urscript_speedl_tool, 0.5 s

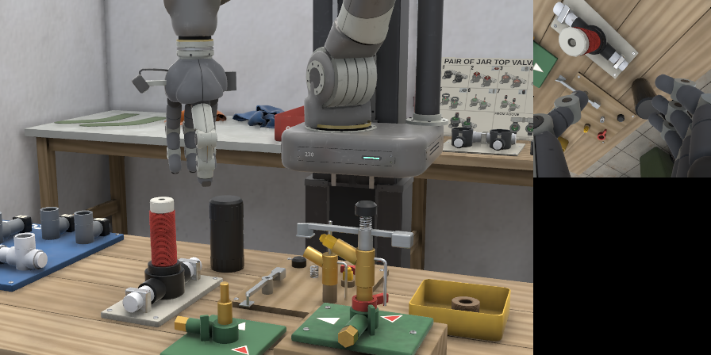R -114 255 1315, 0 100 0, -26 0 97, 89, tips 0 -59 176, 30 52 178, 0 53 178, -30 53 178. Camera 456, 0 21 98, 100 1 0

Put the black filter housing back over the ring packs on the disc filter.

speedl(in_tool([-0.085, 0.076, 0.015, 0.00, 0.00, -2.02]), a=5)
rq_move(118)
set_thumb([0.000, 0.013, 0.000])
set_index([0.000, -0.001, 0.000])
set_middle([0.000, -0.004, 0.000])
set_ring([0.000, -0.003, 0.000])
